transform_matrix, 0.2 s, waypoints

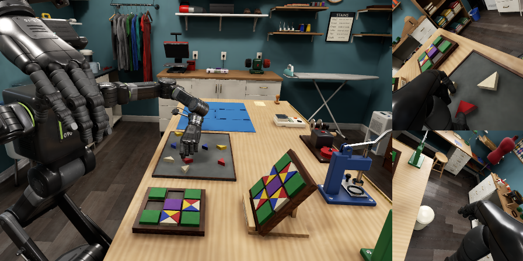R 556 -396 418, 0 0 -100, 100 0 0, 96, tips 15 -12 123, 21 106 124, 4 106 125, -13 107 122, -28 104 102. L 420 245 37, 0 -5 -100, -12 99 -5, 24, tips 17 -20 107, 17 -74 107, 6 -43 75, -9 -40 66, -21 -39 59. Camera 854 -631 540, -38 85 -36, 91 41 2
right matrix: 0.001 1.000 0.002 0.556 1.000 -0.001 0.000 -0.396 0.000 0.002 -1.000 0.418; gripper: 0.096; thumb: 0.015 -0.012 0.123; index: 0.021 0.106 0.124; middle: 0.004 0.106 0.125; ring: -0.013 0.107 0.122; little: -0.028 0.104 0.102
left matrix: -0.992 -0.123 0.004 0.420 -0.123 0.991 -0.046 0.245 0.001 -0.046 -0.999 0.037; gripper: 0.024; thumb: 0.017 -0.020 0.107; index: 0.017 -0.074 0.107; middle: 0.006 -0.043 0.075; ring: -0.009 -0.040 0.066; little: -0.021 -0.039 0.059

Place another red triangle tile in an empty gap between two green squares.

right matrix: 0.001 1.000 0.001 0.556 1.000 -0.001 0.002 -0.397 0.002 0.001 -1.000 0.417
left matrix: -0.993 -0.119 0.004 0.420 -0.119 0.992 -0.045 0.248 0.001 -0.045 -0.999 0.035; thumb: 0.017 -0.019 0.107
